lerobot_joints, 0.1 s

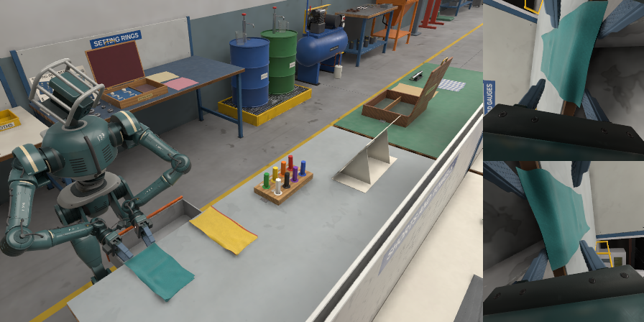R joints 64 32 -119 116 -22 -81 25, 453 -82 824, 92 14 -37, 38 2 93, 61. L joints 66 20 -119 111 -15 -88 27, 451 25 826, 92 -13 -37, -38 0 -93, 68. Torso joints 390. Base. Camera 1451 -398 1889, -60 59 -54, 71 70 -3
{"right_j1.pos": 64.4, "right_j2.pos": 32.0, "right_j3.pos": -119.1, "right_j4.pos": 115.8, "right_j5.pos": -21.6, "right_j6.pos": -81.4, "right_j7.pos": 25.2, "right_grip.pos": 56, "left_j1.pos": 65.5, "left_j2.pos": 19.7, "left_j3.pos": -119.4, "left_j4.pos": 110.8, "left_j5.pos": -15.0, "left_j6.pos": -87.9, "left_j7.pos": 27.2, "left_grip.pos": 62, "t1.pos": 390.1, "forward.pos": 0.0, "left.pos": 0.0, "turn_left.pos": 0.0}

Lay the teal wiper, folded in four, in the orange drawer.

{"right_j1.pos": 64.2, "right_j2.pos": 32.0, "right_j3.pos": -119.1, "right_j4.pos": 116.3, "right_j5.pos": -21.8, "right_j6.pos": -81.9, "right_j7.pos": 25.0, "right_grip.pos": 41, "left_j1.pos": 65.3, "left_j2.pos": 19.7, "left_j3.pos": -119.5, "left_j4.pos": 111.2, "left_j5.pos": -15.3, "left_j6.pos": -88.5, "left_j7.pos": 27.2, "left_grip.pos": 46, "t1.pos": 390.2, "forward.pos": 0.0, "left.pos": 0.0, "turn_left.pos": 0.0}
